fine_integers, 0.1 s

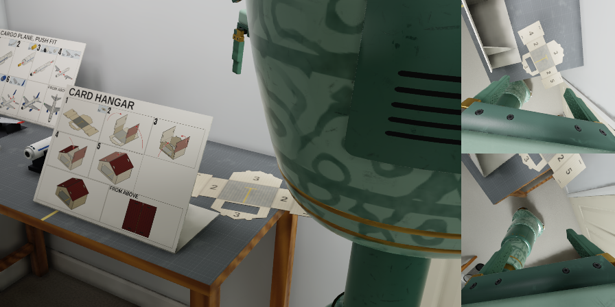R 337 65 1126, 0 1 -100, 83 -56 -1, 110. L 539 240 1178, 8 8 -99, 71 -70 0, 110. Base. Camera -561 122 1460, 90 14 -41, 17 -98 3
33744,6526,112628,-27644,-14680,-13,11000,53859,24012,117809,-28508,-11921,-1630,11000,0,0,0

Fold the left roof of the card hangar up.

33696,6623,112638,-27655,-14686,-13,11000,53806,24098,117814,-28517,-11926,-1630,11000,1287,-2551,145
